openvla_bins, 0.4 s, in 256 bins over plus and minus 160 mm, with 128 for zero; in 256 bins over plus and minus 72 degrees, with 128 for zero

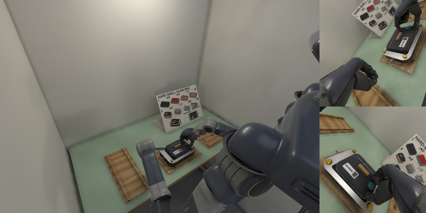R 172 241 1013, -2 85 53, -75 -37 55, 26, tips 15 19 124, 15 77 125, 6 43 73, -10 41 62, -22 40 57. L -57 285 851, -3 85 53, 7 53 -84, 0, tips 16 -43 123, 24 -51 125, 6 -50 125, -10 -41 60, -22 -40 55. Base. Camera 1623, 3 -85 -53

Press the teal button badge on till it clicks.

131 116 122 128 129 128 66 128 128 128 128 126 128 128 128 128 128 128 129 129 128 129 138 125 134 128 128 128 0 128 128 128 128 128 128 128 128 128 128 128 128 128 128 128 128 128 128
